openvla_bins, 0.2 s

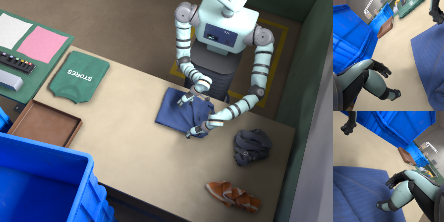R 113 -37 2012, -5 47 88, -95 25 -18, 44, tips 12 11 104, 18 68 105, 3 67 105. L 155 139 1919, -5 47 88, 97 -17 15, 44, tips 13 -11 105, 18 -68 106, 4 -68 105. Base. Camera 2671, 5 -47 -88

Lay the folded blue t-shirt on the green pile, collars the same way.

127 128 128 128 128 128 141 128 128 128 128 128 128 128 128 128 127 128 128 128 128 128 139 128 128 128 128 128 128 128 128 128 125 134 118
